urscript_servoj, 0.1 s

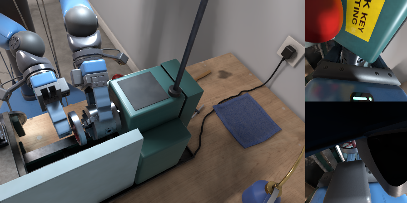R joints -24 23 71 -45 -31 -41, 744 -9 198, 95 3 -30, 30 -1 95, 9. L joints -12 23 81 -3 -49 -81, 744 77 199, 82 -14 -56, 57 0 82, 81. Torso joints 818. Camera 1053 -46 682, -48 41 -78, 50 85 14
servoj([-0.4194, 0.3965, 1.2478, -0.7890, -0.5397, -0.7217]) # right
rq_move(230) # right
servoj([-0.2179, 0.4071, 1.4197, -0.0481, -0.8528, -1.4119]) # left
rq_move(34) # left
set_torso([0.818])

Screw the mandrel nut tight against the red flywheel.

servoj([-0.3948, 0.4501, 1.2969, -0.4467, -0.7624, -1.0352]) # right
rq_move(255) # right
servoj([-0.2180, 0.4090, 1.4162, -0.0484, -0.8534, -1.4207]) # left
rq_move(60) # left
